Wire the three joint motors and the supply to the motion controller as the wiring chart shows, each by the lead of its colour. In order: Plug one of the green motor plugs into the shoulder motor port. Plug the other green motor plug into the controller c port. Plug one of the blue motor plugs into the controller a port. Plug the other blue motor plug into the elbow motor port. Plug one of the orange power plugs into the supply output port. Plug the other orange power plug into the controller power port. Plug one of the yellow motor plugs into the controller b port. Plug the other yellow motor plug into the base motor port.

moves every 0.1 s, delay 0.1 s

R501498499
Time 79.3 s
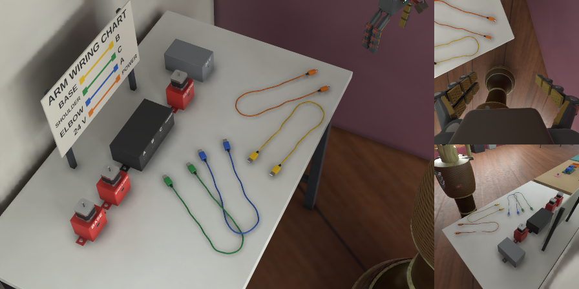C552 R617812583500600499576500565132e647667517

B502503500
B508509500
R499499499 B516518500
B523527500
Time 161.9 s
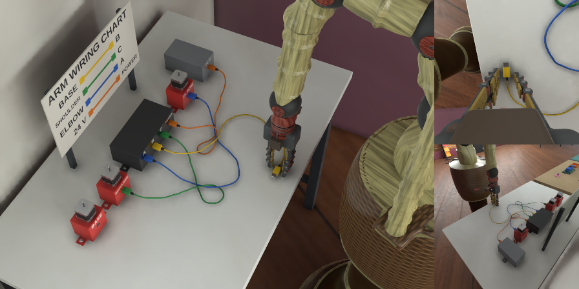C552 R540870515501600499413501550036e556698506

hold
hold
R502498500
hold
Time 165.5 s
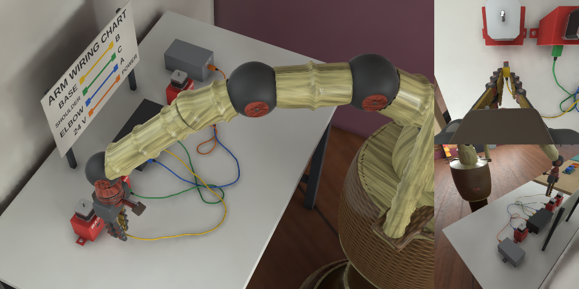C552 R429861460501600500544499590015e516731463

R492503505
R498500502
hold
hold
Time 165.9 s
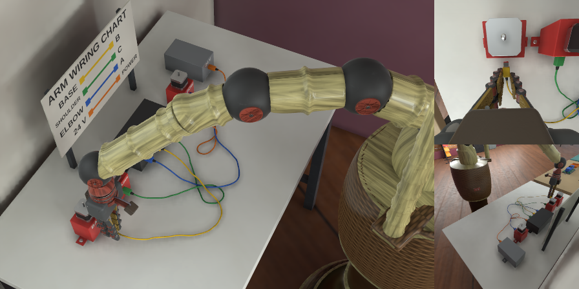C552 R427862461500600500544500590015e515733464

hold
R501498501
R499497501
R497497502500501500500
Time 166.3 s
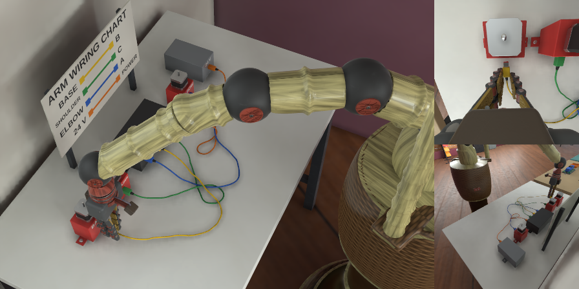C552 R426862461500600500544500590015e515734464

R497497502
R497497502
R496497502500500501500
R496497503
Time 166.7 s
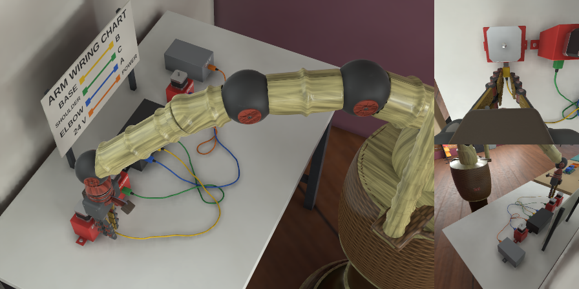C552 R424862462500600500545500589015e514736464

R497498503
R497498503
R496498502
R495498503
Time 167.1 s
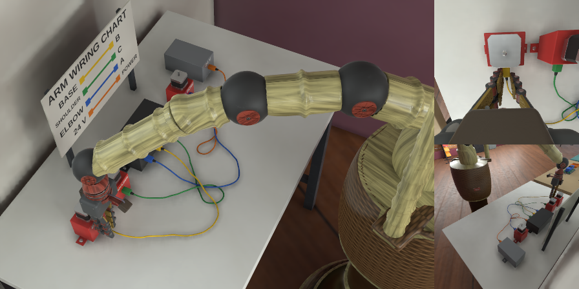C552 R423862463501600500545500589015e513738465

R494497503
R495497504
R493497504
R492496505
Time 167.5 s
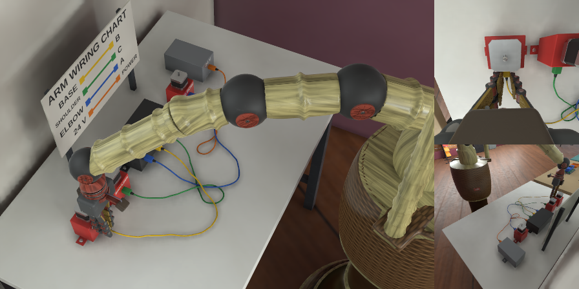C552 R421862463501600499545500589015e513740466

R491496505
R493495505
R492495505
hold
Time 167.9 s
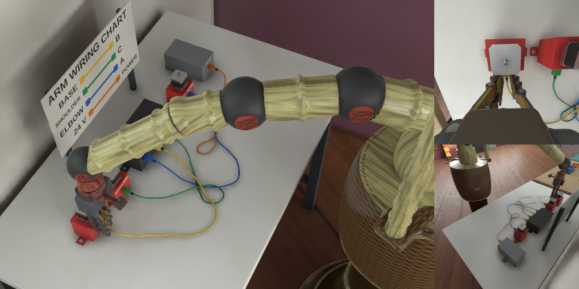C552 R421862464502600499545500589015e512742466

R494496503
R496496502
R498497502
R500497501
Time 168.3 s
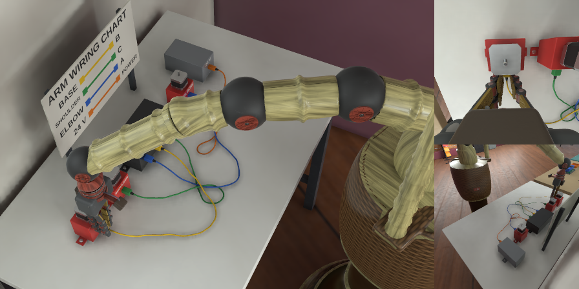C552 R421862464502600499545500589015e512742466

R502497500
R503498499
hold
hold
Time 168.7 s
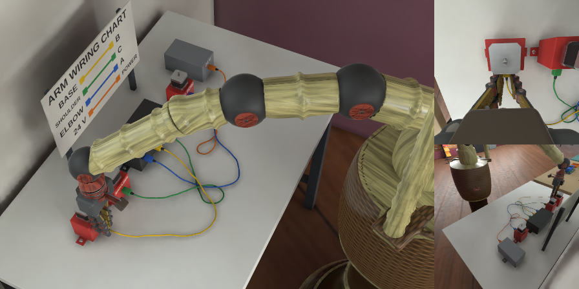C552 R421862464500600500545500589015e513739466

R503497500
hold
hold
R503497500500501500520
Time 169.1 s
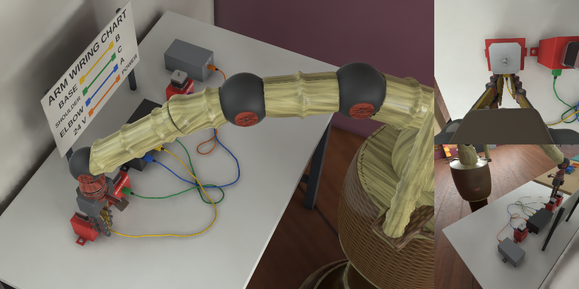C552 R421862464500600500545500589015e513739465

hold
hold
hold
hold
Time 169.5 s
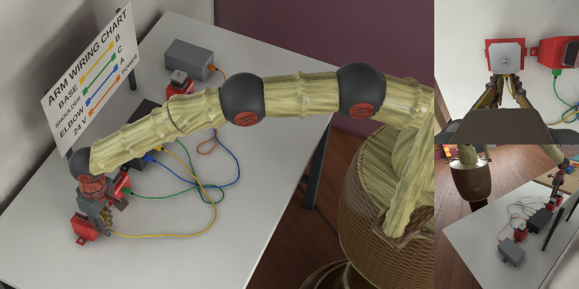C552 R421862464500600500545500589017e513738465

hold
hold
hold
R503493499
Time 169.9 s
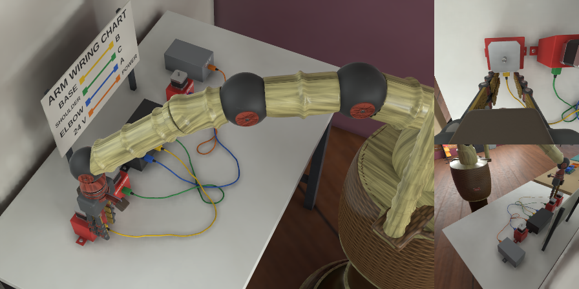C552 R421862463500600500546500589036e513739465

R504481499
R509465496
R516452493
R525449489
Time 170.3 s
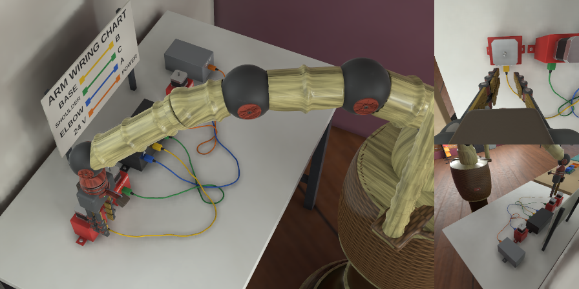C552 R424851462500600500546500589036e516727465

R532452486
R534460484
R532467484
R526474487
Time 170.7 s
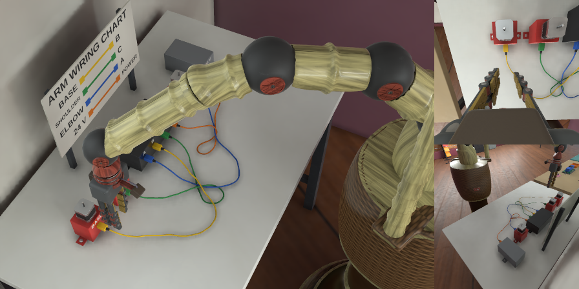C552 R436835456499600500546501589036e526708462

R520480491
R514487494
hold
R503497499
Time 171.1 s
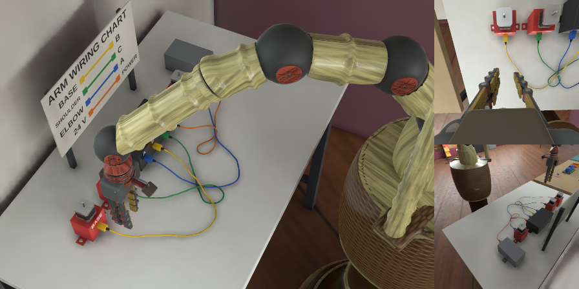C552 R441830453500600500546500589036e530701460

hold
hold
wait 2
R503497500
hold
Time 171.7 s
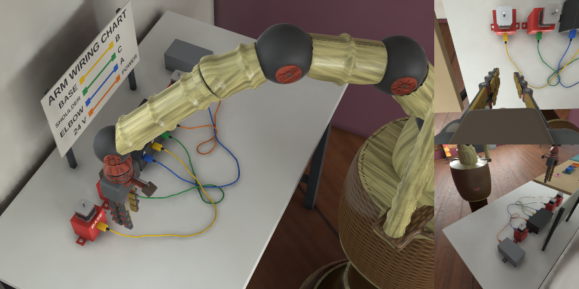C552 R441830453500600500546500589036e530701460

hold
R502498499
hold
hold
hold
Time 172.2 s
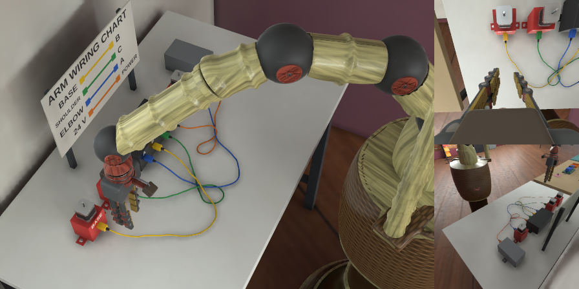C552 R442830453500600500546500589036e530701460

hold
hold
hold
hold
